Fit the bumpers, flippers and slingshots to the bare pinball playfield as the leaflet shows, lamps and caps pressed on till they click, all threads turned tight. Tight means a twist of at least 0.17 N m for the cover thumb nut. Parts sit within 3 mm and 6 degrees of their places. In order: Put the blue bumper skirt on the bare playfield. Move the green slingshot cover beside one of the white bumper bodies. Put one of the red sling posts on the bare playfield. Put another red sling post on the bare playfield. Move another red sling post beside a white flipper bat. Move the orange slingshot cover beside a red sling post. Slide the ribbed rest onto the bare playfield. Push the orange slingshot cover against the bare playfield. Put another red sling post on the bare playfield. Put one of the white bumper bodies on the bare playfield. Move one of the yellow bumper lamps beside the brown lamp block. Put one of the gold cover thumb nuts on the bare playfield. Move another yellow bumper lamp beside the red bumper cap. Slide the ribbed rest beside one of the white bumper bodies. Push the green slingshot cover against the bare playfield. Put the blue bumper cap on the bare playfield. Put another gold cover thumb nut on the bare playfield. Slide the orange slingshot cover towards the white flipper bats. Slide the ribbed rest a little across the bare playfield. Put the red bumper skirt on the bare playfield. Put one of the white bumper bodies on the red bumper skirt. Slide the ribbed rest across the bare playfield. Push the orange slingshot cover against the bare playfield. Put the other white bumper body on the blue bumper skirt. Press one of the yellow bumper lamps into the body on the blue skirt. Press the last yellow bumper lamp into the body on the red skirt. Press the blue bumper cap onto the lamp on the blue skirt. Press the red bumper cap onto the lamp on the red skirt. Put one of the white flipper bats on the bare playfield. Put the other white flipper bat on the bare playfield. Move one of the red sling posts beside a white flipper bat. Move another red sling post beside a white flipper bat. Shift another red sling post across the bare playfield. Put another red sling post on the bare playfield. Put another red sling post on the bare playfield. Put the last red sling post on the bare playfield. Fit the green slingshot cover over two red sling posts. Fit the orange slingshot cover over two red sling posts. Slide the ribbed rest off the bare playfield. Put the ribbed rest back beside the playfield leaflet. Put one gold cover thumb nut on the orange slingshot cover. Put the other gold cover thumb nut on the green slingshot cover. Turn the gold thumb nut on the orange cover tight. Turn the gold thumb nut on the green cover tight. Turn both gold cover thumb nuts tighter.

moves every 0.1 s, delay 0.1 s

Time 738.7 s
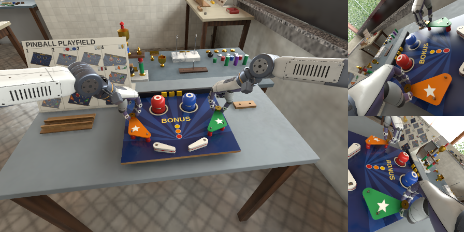C544 R544609375499600497424501565016t515530624i524561625m505562625r490542556l478541551e611533301 L462609367500600501428500430017t515469624i524437625m506438625r490458556l478459551e388543293 E493544

R501500500500530499500e488472499 L501500500500529500500
R501500500499530499500e491483500 L501500500500529500500
R501500500499531499500e495495502 L501500500500530500500
R501500500499531499500e498507505 L501500500500530501500
